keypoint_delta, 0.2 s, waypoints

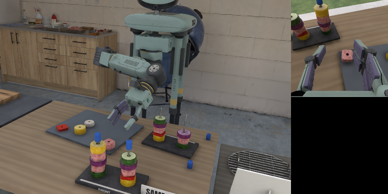R -69 413 831, -52 56 -65, -78 0 62, 62. Base. Camera 526, 2 35 94, 100 -5 0

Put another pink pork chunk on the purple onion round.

R479527504492500501495499505 B500500500
